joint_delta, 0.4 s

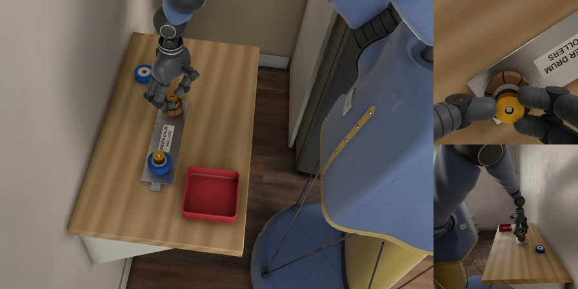R joints 126 29 -111 123 -71 24 129, 605 -68 52, 0 0 -100, 58 81 0, 17, tips 0 -20 158, 15 20 158, -15 19 158. Torso joints 508. Base. Camera 436 722 968, 3 -59 -81, -99 -13 6

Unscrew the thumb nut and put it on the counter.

R520492475497522509040483t500522486i500482492m500484492 B500500500
